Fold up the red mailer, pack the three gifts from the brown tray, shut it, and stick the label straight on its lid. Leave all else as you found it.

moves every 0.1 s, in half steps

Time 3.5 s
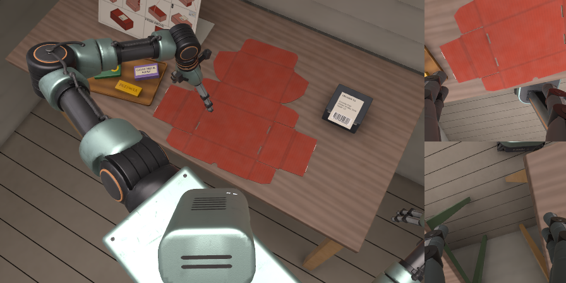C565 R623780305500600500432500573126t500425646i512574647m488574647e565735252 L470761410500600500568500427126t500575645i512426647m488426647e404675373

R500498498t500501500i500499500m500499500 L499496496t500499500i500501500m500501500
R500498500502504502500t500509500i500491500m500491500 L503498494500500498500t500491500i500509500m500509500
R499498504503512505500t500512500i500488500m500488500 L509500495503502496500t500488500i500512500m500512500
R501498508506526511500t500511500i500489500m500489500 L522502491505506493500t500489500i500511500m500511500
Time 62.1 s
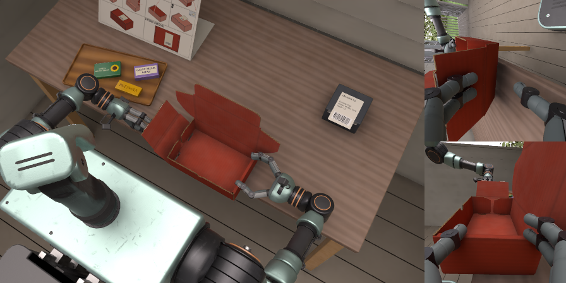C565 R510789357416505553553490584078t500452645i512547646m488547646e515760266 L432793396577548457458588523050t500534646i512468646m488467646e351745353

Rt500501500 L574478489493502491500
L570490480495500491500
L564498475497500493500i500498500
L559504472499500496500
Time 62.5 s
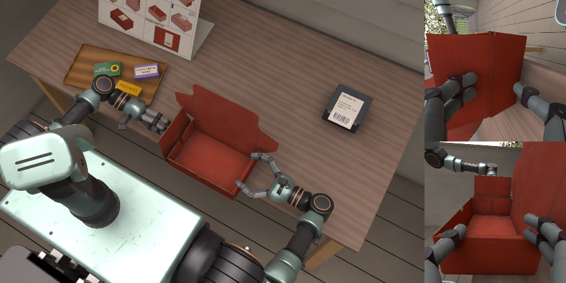C565 R510789357416505553553490584078t500452645i512547646m488547646e515760266 L446790392579541455464591521050t500534646i512467647m488467647e362752351

L553504474500500500500
L546502477505500509500
L535500481509500520500
L526500486517500533500
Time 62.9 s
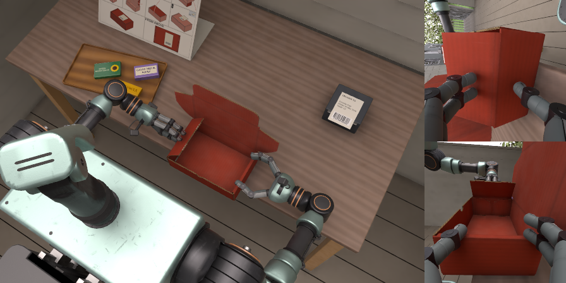C565 R510789357415505553553489584078t500452645i512547646m488547646e515760266 L455790387577546456460589523050t500534646i512466647m488468647e368756346

L522504489522500542500m500499500
L519506493526500544500i500501500
L517508492526500544500
Rt500500501 L515510494526500544500
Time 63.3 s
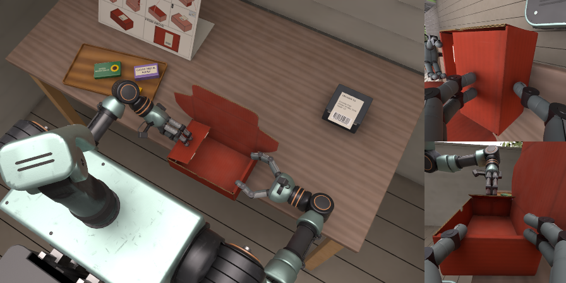C565 R510789357415505553552489585078t500452645i512547646m488547646e515760266 L458791385562570464440572535050t500534646i512466647m488467646e379760341

Rm500493500 L513516496520498539500
L510524498517498533500
L509532497514500528500
L505538497511500522500
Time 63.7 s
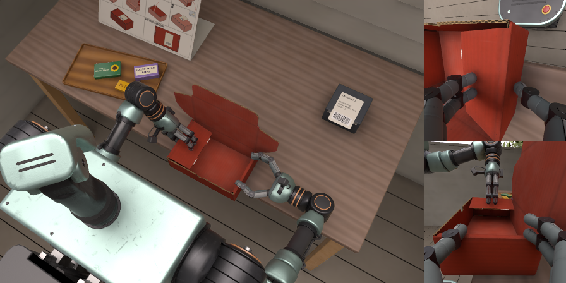C565 R510789357415505553552489585078t500452646i512547646m488547646e515760266 L460796384541588477423547544050t500534646i512467647m488467646e395762332

L505540497508500517500
Rt500500499m500492500 L502538498506502513500
L502528500505502509500
L500518500
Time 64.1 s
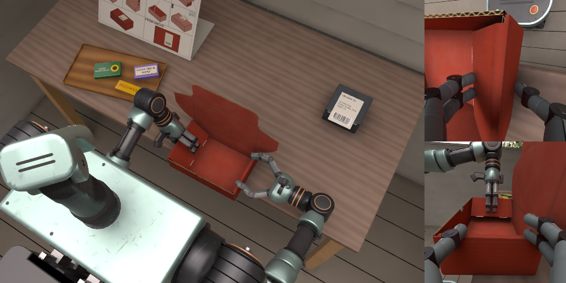C565 R510789357415505553552489585078t500452645i512547646m488547646e515760266 L460802384533592481420538546051t500534646i512467647m488467646e402762328

Rm500492501
L500506500500500502500
Lt500500499
Li500501500
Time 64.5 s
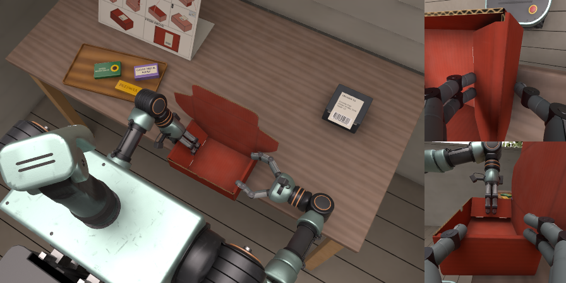C565 R510789357415505553552489585078t500452645i512547646m488547647e515760266 L460803384533593482420538546051t500535646i512467647m488467646e402762328

Rm500492500 L498506502t500489498i500508499m500508499
L497510504t500476493i500518496m500517496
L497512506t500466487i500526492m500526492
L499508506500502500500t500470488m500522493
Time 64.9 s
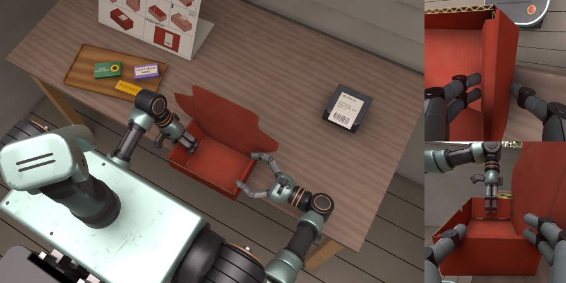C565 R510789357415505553552489584078t500452645i512547646m488547647e515760266 L459804385532593482419537546029t500524643i512478644m488478644e401762328

L501502504t500472489i500520494m500519495
Rt500500501 L502500502t500474490m500515496
L500502502m500516496
L499502504t500474488i500516495m500515495
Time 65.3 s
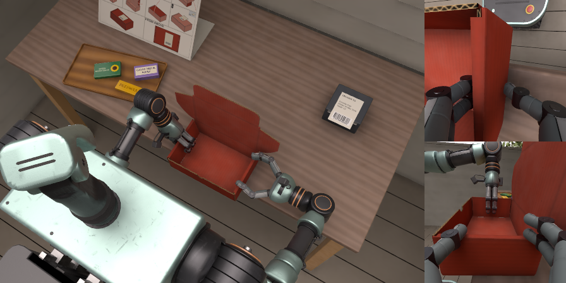C565 R510789357415505553552489585078t500452646i512547646m488547647e516760266 L458805386532593482420537547015t500518643i512486643m488486643e400762329

L499502504t500473487m500514495
L499502504i500514496m500513496
L497502504498500498500t500474487m500513496
Rm500492500 L497502504495500493500i500514495
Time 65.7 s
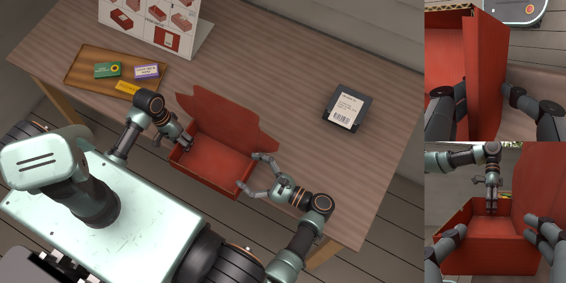C565 R510789357415505553552489585078t500452646i512547646m488547647e516760266 L458805386533593481420538547010t500515643i512488643m488488643e398762330

L495502505492500487500i500515494m500515495
L495502505489500480500t500475487i500517494m500517494
Rt500500499 L493500505485500476500
L493498505486500474500i500519492m500519492
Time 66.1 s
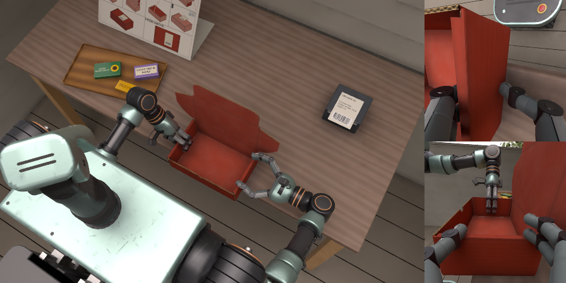C565 R510789357415505553552489585078t500452646i512547646m488547647e515760266 L457805386544586474425551543009t500513643i512487645m488487645e389762335

L495498503487500478500
Lt500476487i500519491m500519491
hold
hold
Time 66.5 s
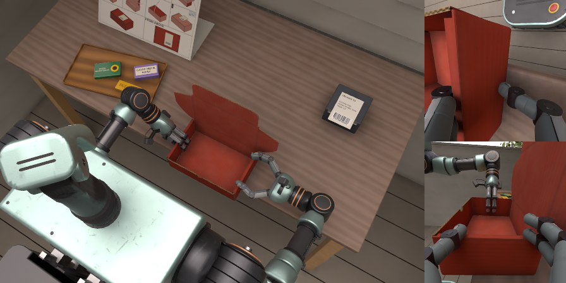C565 R510789357415505553552489585078t500452645i512547646m488547647e515760266 L456805387550582471429558541007t500512643i512489644m488489644e385761337

L502496502
hold
L504498501498500498500
L504500501505500507500
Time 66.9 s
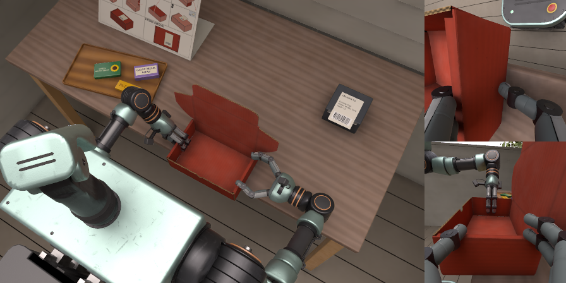C565 R510789357415505553552489584078t500452645i512547646m488547647e515760266 L456805387548583472428556541006t500512642i512489644m488489644e385761337

Rt500500501 L506504499510502516500
Rm500493500 L509510497515502524500
L509510497513500524500
L507512497508498517500
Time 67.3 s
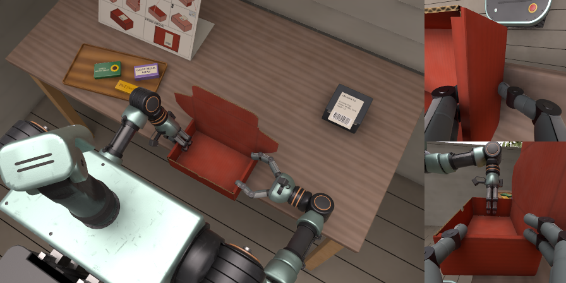C565 R510789357415505553552489585077t500452646i512547646m488547647e515760266 L457806387534592481421539547004t500511642i512489644m488489644e395762332

L505512497503500509500
hold
hold
R503514492t500502500i500496500
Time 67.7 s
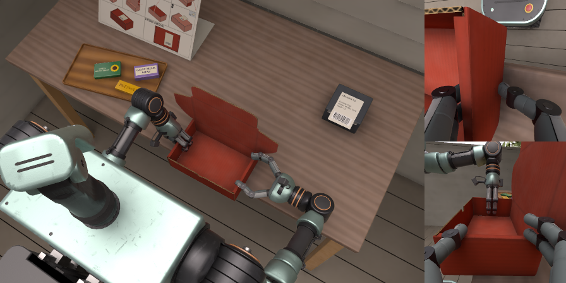C565 R510789357415505553552489585077t500452646i512547646m488548647e515760266 L457806387533593482420537547004t500511642i512490644m488489644e398762331

R505502491t500511500i500488500m500487500 Lt500478488
R512478486492500501500i500488500
R519458481492504499500i500490500m500488500 L500512500
R527450472483518491500t500504499m500495500 L497512510
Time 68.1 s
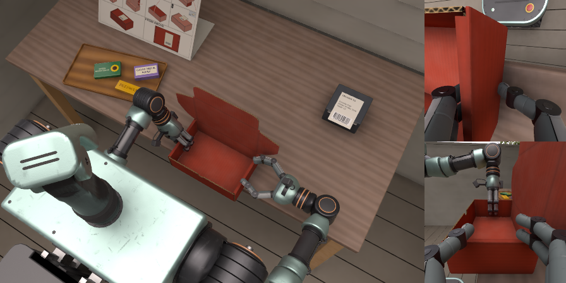C565 R513784354417509555554493584056t500463646i512535647m488536647e517759261 L458806387533593481420538547004t500510642i512489644m488489644e398762331

R528458460474534482500t500501499i500499500m500499500 L494510523
R527466454471542479500t500513497i500491498m500490498 L493508544
R527470456471542479500t500502500i500499500m500497500 L492508566
R521478469480530485500t500508499i500493499m500494499 L490506577
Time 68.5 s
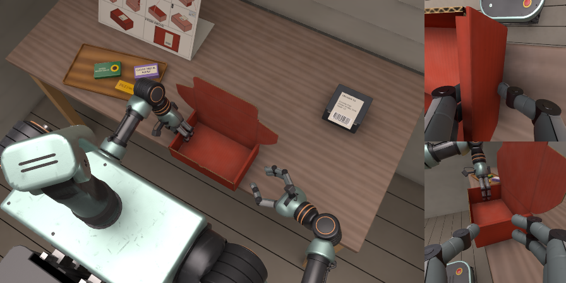C565 R520777345438533571575500566044t500469645i512530646m488531646e523749235 L458806397532593481420538547004t500510642i512489644m488489644e397761340

R513484484487518490500t500496501i500503501m500502501 L492504582
R505492493494510497500 L491502584
L491500584
L492498580
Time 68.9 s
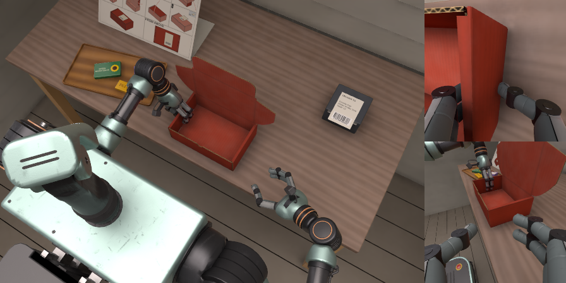C565 R521776344443538573579500562048t500467645i512532647m488532647e527743227 L457805412532593481420537547004t500511642i512489644m488489644e397758356

Rm500501500 L492496580
L494496582500502500500
L494494580
L495492576
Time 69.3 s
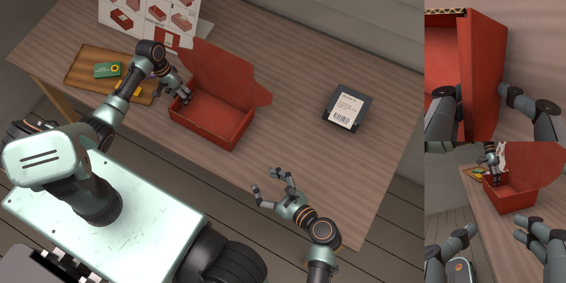C565 R521776344443537573579500562049t500466645i512533647m488533647e527743227 L456805429532593480420537548005t500511642i512489644m488489644e401752370

L496494568
L495504546i500519491m500519491
L496510524
L497510504
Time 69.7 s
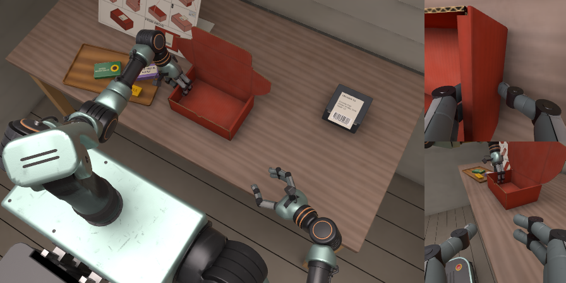C565 R521776344443537573579500562049t500466645i512533647m488533647e527743227 L456805440532593480420538548004t500511642i512489644m488489644e404746379

hold
hold
L498504498500500500500
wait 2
R498498498
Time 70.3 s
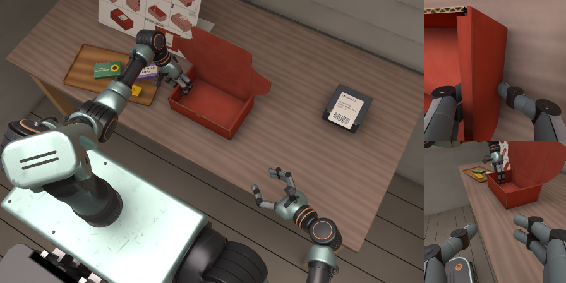C565 R521776344443537573579500562049t500466645i512533647m488533647e527743227 L456805440532593481420537548004t500511642i512489644m488489644e404745379

hold
R498498498
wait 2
L498498500
hold
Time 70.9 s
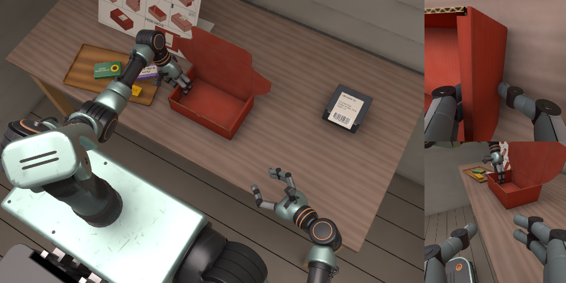C565 R521776344443537573579500562049t500466645i512533647m488533647e527743227 L456805440532593481420537548004t500511642i512489644m488489644e404745379

hold
hold
Lt500480490i500517492m500518492
L501500496t500491496i500508497m500508497
L501502496t500501500i500499500m500499500
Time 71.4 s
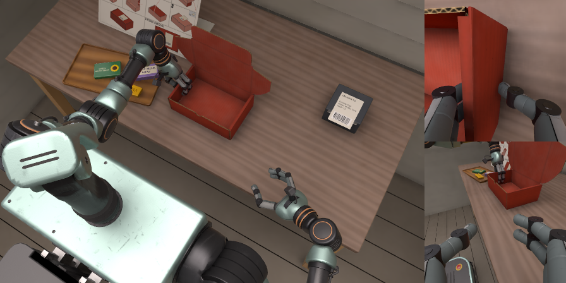C565 R521776344443537573579500562049t500466645i512533647m488533647e527743227 L456805440532593481420537548005t500511643i512489644m488489644e404745379

L499504496t500502500i500498500m500498500
Lt500502500i500497500m500497500
Lt500503500i500497500m500497500
Lt500512501i500489501m500489501
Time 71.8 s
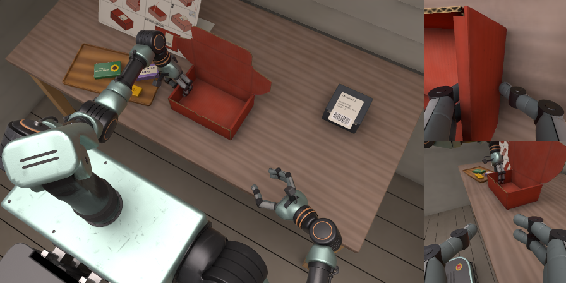C565 R521776344443537573579500562049t500466645i512533647m488533647e527743227 L456806440532593481420537548011t500514643i512486644m488486644e404746379

Lt500523502i500480502m500480502
Lt500528502i500473502m500473502
Lt500536501i500470501m500470501
Lt500538500i500477500m500477500
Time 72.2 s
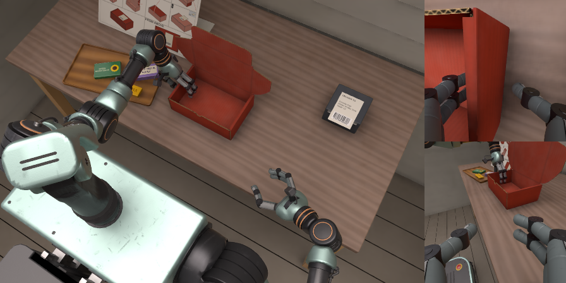C565 R521776343443537573579500562049t500466645i512533647m488533647e527743227 L456805440532593481421537548054t500532644i512461647m488461647e404745379

Lt500538499
Lt500536497
Lt500535496m500498500
Lt500533495
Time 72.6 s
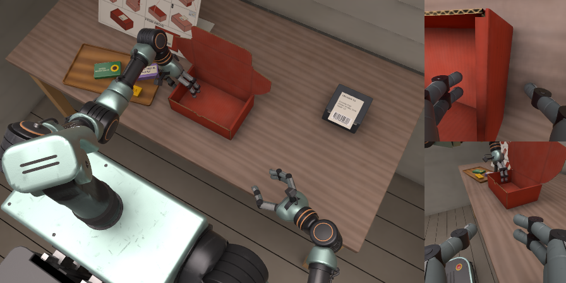C565 R521776343443537573579500562049t500466645i512533647m488533647e527743227 L457803439532593482420536548084t500548645i512447646m488447646e405745379

Lt500531495
hold
L486524500
L486522500
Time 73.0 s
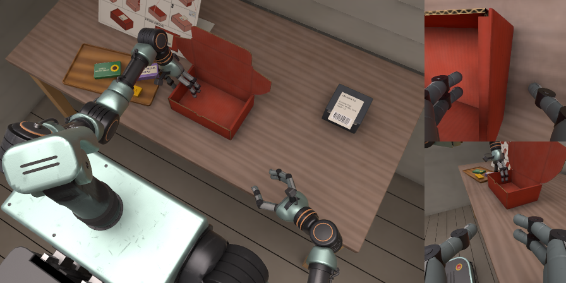C565 R521776343443537573579500562049t500466645i512533647m488533647e527743227 L457803440531593482420535549091t500555645i512447646m488447646e405745379

L486522500
L486520500
L486518500t500521495
L486516498t500519495
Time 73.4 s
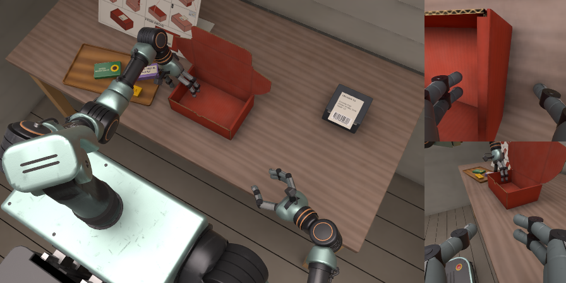C565 R521776343443537573579500562049t500466645i512533647m488533647e527743227 L457802440530594482420535549098t500562644i512447646m488447646e405745379

L488500498495500495500t500515496
L488480498493500493500t500512497
L492448499493500491500t500504499
R496498497500500498500 L496418497496500489500t500488503
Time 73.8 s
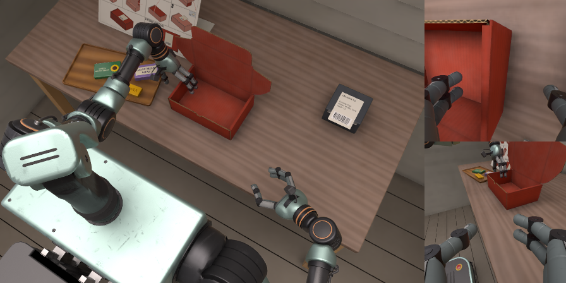C565 R521776344443537573579500562049t500466645i512533647m488533647e527743227 L455796440534592479421539547110t500574641i512447646m488447646e402745379

L490414500495492491500t500482504
L477424505491482495500t500483503
L455454514486466500500
L436484523483450504500t500495501
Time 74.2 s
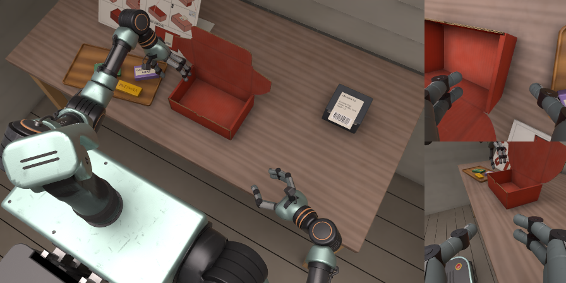C565 R521776344443538573579500562049t500466645i512533647m488533647e527743227 L450783442539590480415544530092t500556645i512447646m488447646e396744382

L423502525483440506500
L419506526483436508500
L419506524483434508500
L423506525483436508500
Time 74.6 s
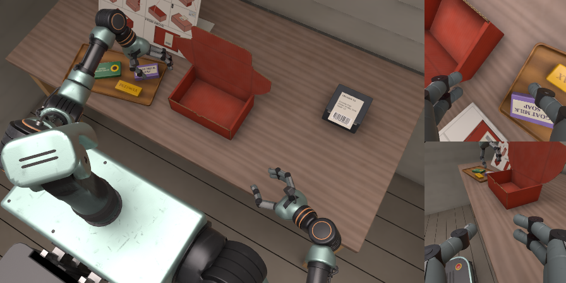C565 R521776344443538573579500562049t500466645i512533647m488533647e527743227 L433784448542590487410540484091t500555646i512447646m488447646e381742382

L421506525481436507500
L421506525481436507500
L423506525483436508500
L421506525482436509500
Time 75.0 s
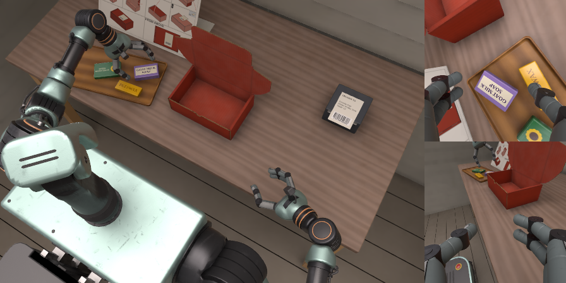C565 R521776344443538573579500562049t500466645i512533647m488533647e527743227 L417786454541591494426530440091t500555646i512447646m488447646e369738382

L421504527482436509500
L423504527483436508500
L423506527483434508500
L425504525483436508500
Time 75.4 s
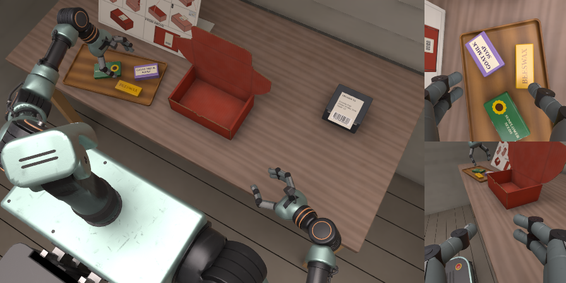C565 R521776344443538573579500562049t500466645i512533647m488533647e527743227 L402787460537593501459517410091t500555646i512447646m488447646e361733382

L426504523483440508500
L430504522485442508500
L445502518489454506500
L464500511491468505500
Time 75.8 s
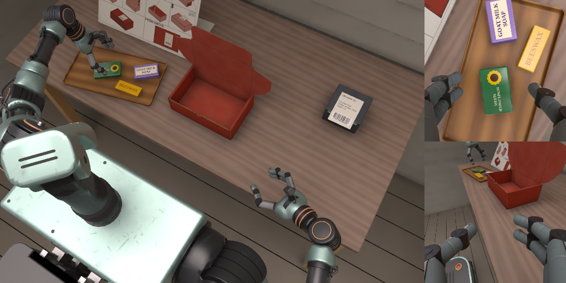C565 R521776344443538573579500562049t500466645i512533647m488533647e527743227 L388788465532595504495506400091t500555646i512447646m488447646e358730384

L481500505495484503500
hold
hold
hold
L499510496i500501500m500501500
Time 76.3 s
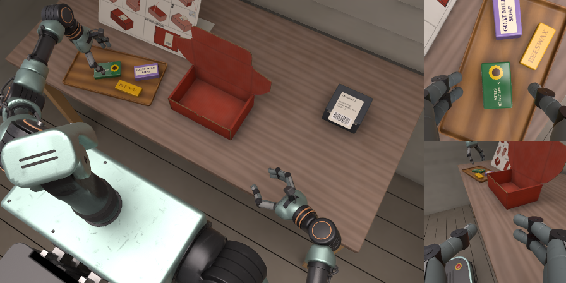C565 R521776344443538573579500562049t500466645i512533647m488533647e527743227 L387789465531595504499504400091t500555646i512447646m488447646e358729384

L499524496t500496500i500504500m500504500
L497542495t500499500i500501500m500501500
L497552495
L497552495
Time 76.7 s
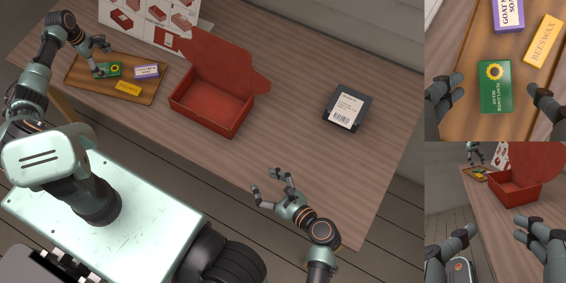C565 R521776344443538573579500562049t500466645i512533647m488533647e527743227 L386797465531595504499504400087t500553646i512449646m488449646e361731384

L498544498i500499500
L500532498
L501526496
L501514496
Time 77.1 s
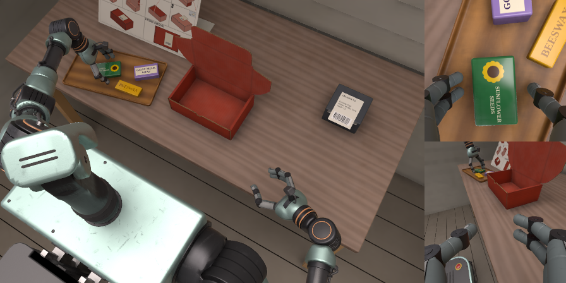C565 R521776344443538573579500562049t500466645i512533647m488533647e527743227 L386805465531595504499504400088t500554646i512448646m488448647e364733385

hold
hold
Lt500495500i500505500m500504500
L500498500t500487500i500513500m500512500
L500498500502502500500m500512500
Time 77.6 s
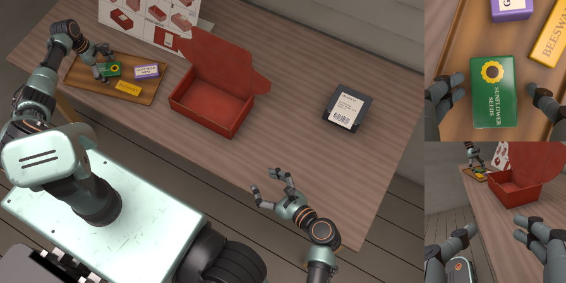C565 R521776344443538573579500562049t500466645i512533647m488533647e527743227 L386805465531595504499504400081t500550646i512453646m488452647e365733385

R500498498 L500498500502504500500i500512500m500512500
L498498498502504500500t500495500i500512500m500512500
L498500498502504500500t500496500i500505500m500505500
L498498498502504500500t500501500i500499500m500505500
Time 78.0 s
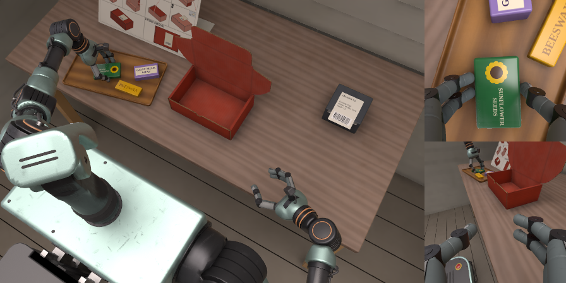C565 R521776344443538573579500562049t500466645i512533647m488533647e527743227 L386805465531595504496505400061t500542646i512464647m488465647e365733385

Lt500499500i500501500m500501500
Lt500496500i500505500m500503500
Lt500491499i500508499m500506499
L500500498t500490499
L500498498t500490499i500508499m500507499
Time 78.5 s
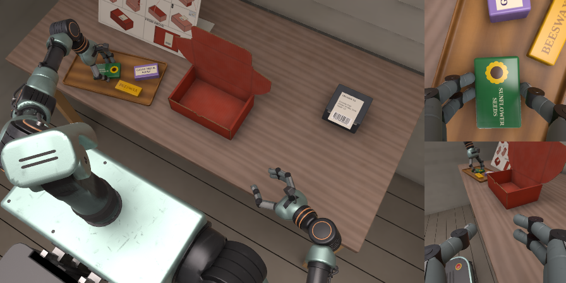C565 R521776344443538573579500562049t500466645i512533647m488533647e527743227 L386805465530595504495505400059t500541646i512464647m488466647e365733385

L500490498
L500478498t500490499
L500458500
L500444498
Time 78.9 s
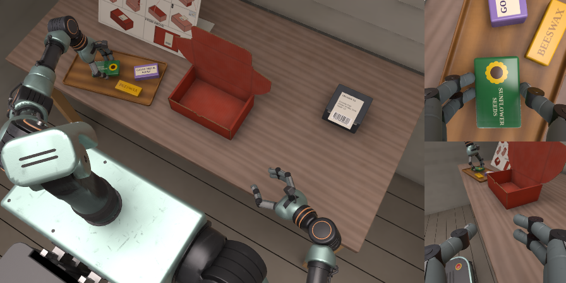C565 R521776344443538573579500562049t500466645i512533647m488533647e527743227 L386800465530595504495506400059t500541646i512464647m488466647e362732384

L500434498
L500434498
L501450496
L501468496
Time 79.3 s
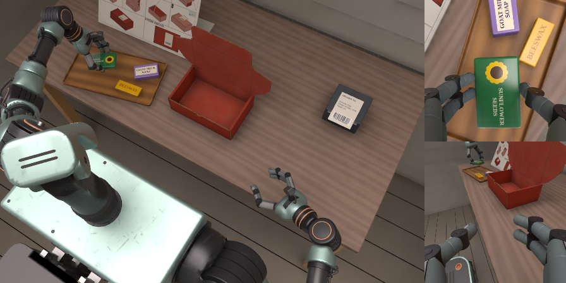C565 R521776344443538573579500562049t500466645i512533647m488533647e527743227 L386789464530595504495506400059t500541646i512464647m488466647e357729384

L500484498
hold
hold
hold
L509494493500502500500
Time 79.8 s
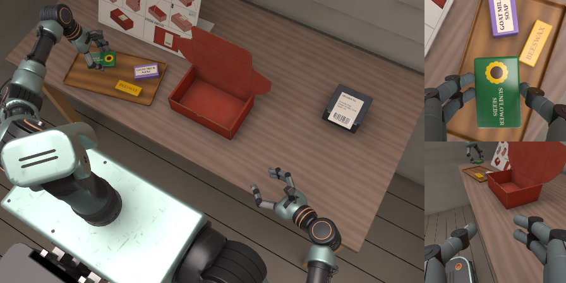C565 R521776344443538573579500562049t500466645i512533647m488533647e527743227 L386788465530595504495505400059t500541646i512464647m488466647e357729384

L524492485500504498500
L548490475500508498500
L570488466501512496500
L589484457499516496500
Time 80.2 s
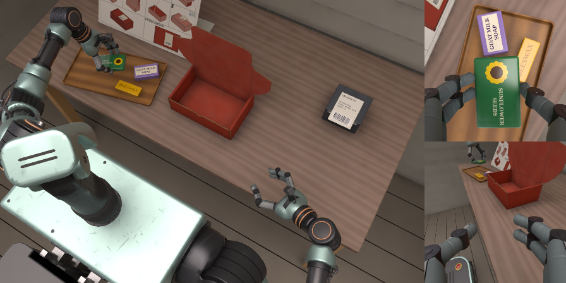C565 R521776344443538573579500562049t500466645i512533647m488533647e527743227 L395787460532595502490506401059t500541646i512464647m488466647e357731382

L598480452499518496500
L605480449499520494500
L603482449499520494500
L605482449497518493500
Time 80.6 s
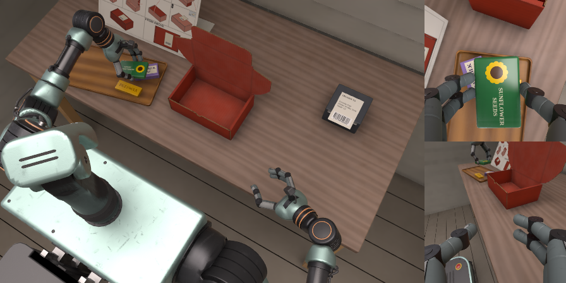C565 R521776344443538573579500562049t500466645i512533647m488533647e527743227 L416784450535593497477506403059t500541646i512464647m488466647e364738379

L604482451499518496500
L602480453499518496500
L605480449499520494500
L605484447497520493500
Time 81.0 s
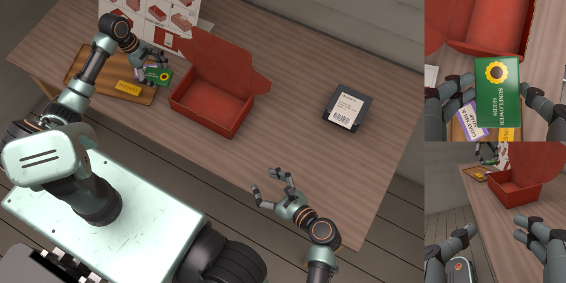C565 R521776344443538573579500562049t500466645i512533647m488533647e527743227 L441780438538592490463506407059t500541646i512464647m488466647e379745377

L605488449499518494500
L603490449499518494500
L603492445499518494500
L601498445499518496500
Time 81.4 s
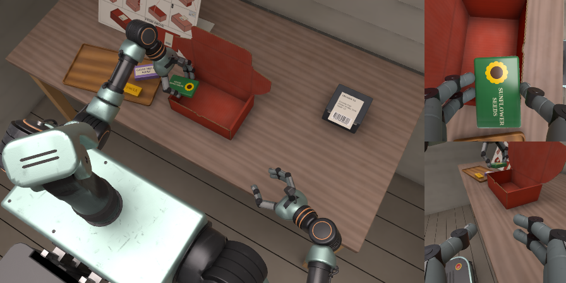C565 R521776344443538573579500562049t500466645i512533647m488533647e527743227 L460779429540590485452506412059t500541646i512464647m488466647e398750373

L601502445499518496500
L604504443499518494500
L597508444501518494500
L585522456502516500500
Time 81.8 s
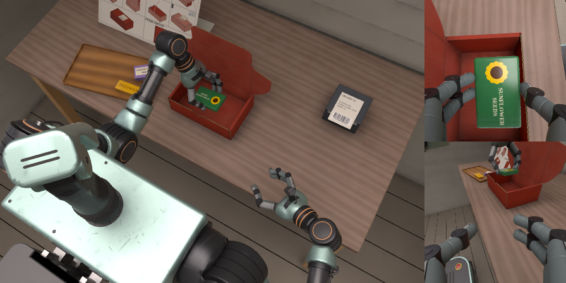C565 R521776344443538573579500562049t500466645i512533647m488533647e527743227 L481780417541589479442508419059t500541646i512464647m488466647e417751365

L571536474503512505500
L547556495506506511500
L525570510510502516500
L510566514512500516500
